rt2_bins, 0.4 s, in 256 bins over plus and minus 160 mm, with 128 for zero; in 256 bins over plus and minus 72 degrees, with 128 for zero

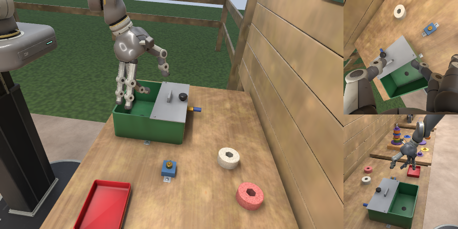R 578 -21 256, 46 15 -88, -56 -72 -41, 65, tips 0 -50 176, 30 125 157, 0 38 178, -30 125 157. Base. Camera 693 -637 565, -6 82 -58, 99 12 6

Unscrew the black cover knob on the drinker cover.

0 150 160 124 128 137 116 182 128 132 127 128 127 129 128 122 126 128 127 129 128 128 128
